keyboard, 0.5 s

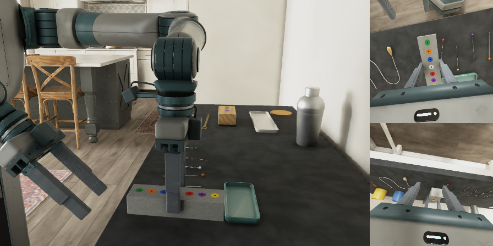R -174 297 535, 70 71 -7, 10 0 100, 74. L -17 302 547, -1 100 1, 13 -1 99, 50. Camera 369, 0 27 96, 100 0 0

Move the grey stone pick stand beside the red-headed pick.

L> a10 f22 s17 q1 x10
